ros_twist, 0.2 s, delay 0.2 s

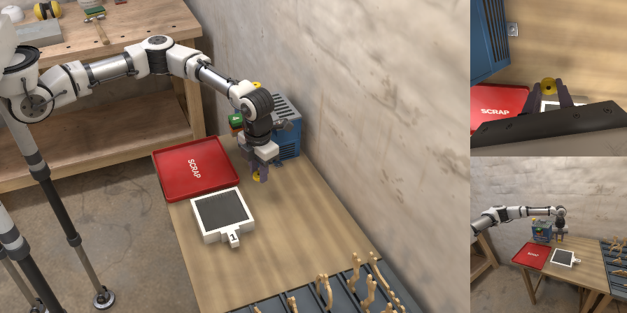R 790 -133 68, 0 0 -100, 49 -87 0, 29. Base. Camera 653 -978 865, 7 76 -65, 99 -14 -6

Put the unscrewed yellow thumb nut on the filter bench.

twist: {linear: {x: -0.008, y: -0.011, z: -0.079}, angular: {x: 0.00, y: 0.00, z: -0.18}}
gripper: {position: 0.019}
cmd_vel: {linear: {x: 0.000, y: 0.000}, angular: {z: 0.00}}
